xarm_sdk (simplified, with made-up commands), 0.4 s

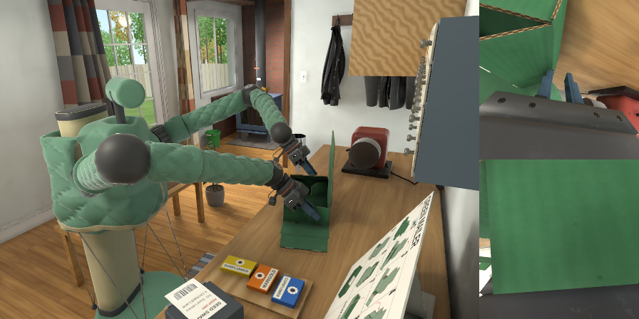R 858 -193 33, 76 -5 -65, 5 100 -2, 10. L 836 39 83, 64 -11 -76, 8 99 -8, 23. Base. Camera 853 -1141 570, -24 91 -34, 97 25 -4
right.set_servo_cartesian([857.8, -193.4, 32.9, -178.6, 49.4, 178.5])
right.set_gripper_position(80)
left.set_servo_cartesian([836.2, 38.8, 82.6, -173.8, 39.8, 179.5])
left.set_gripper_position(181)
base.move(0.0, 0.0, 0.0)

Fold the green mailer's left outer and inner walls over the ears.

right.set_servo_cartesian([860.7, -192.1, 30.0, -178.5, 49.4, 178.8])
right.set_gripper_position(0)
left.set_servo_cartesian([839.6, 39.9, 79.3, -171.6, 39.1, 179.1])
left.set_gripper_position(203)
base.move(0.6, -0.1, 0.0)
